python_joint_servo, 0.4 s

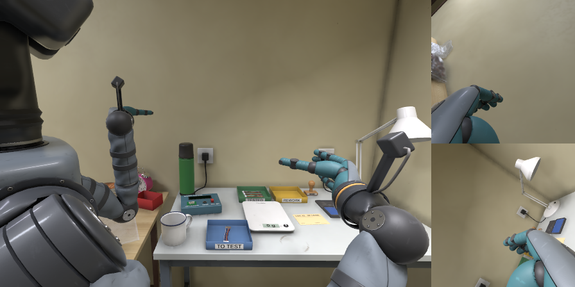R joints 27 27 20 106 -94 66 -122, 500 -200 348, 20 98 9, 98 -20 -3, 96, tips 15 -12 123, 21 106 124, 4 106 125, -13 107 122, -28 104 102. L joints 44 6 -7 142 -66 -101 89, 383 352 428, 89 46 0, 46 -89 0, 96, tips 15 12 123, 21 -106 124, 4 -106 125, -13 -107 122, -28 -104 102. Torso joints 641. Camera 54 -381 471, 69 70 -20, 71 -70 0
right.servo_j([0.464, 0.475, 0.350, 1.852, -1.640, 1.151, -2.130])
right.gripper.move(0.096)
right.move_thumb(0.015, -0.012, 0.123)
right.move_index(0.021, 0.106, 0.124)
right.move_middle(0.004, 0.106, 0.125)
right.move_ring(-0.013, 0.107, 0.122)
right.move_little(-0.028, 0.104, 0.102)
left.servo_j([0.770, 0.106, -0.124, 2.480, -1.155, -1.759, 1.545])
left.gripper.move(0.096)
left.move_thumb(0.015, 0.012, 0.123)
left.move_index(0.021, -0.106, 0.124)
left.move_middle(0.004, -0.106, 0.125)
left.move_ring(-0.013, -0.107, 0.122)
left.move_little(-0.028, -0.104, 0.102)
torso.move(0.641)

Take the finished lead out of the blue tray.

right.servo_j([0.460, 0.475, 0.352, 1.856, -1.639, 1.151, -2.130])
right.gripper.move(0.071)
right.move_index(0.016, 0.106, 0.124)
right.move_middle(0.006, 0.043, 0.079)
right.move_ring(-0.010, 0.040, 0.070)
right.move_little(-0.021, 0.037, 0.074)
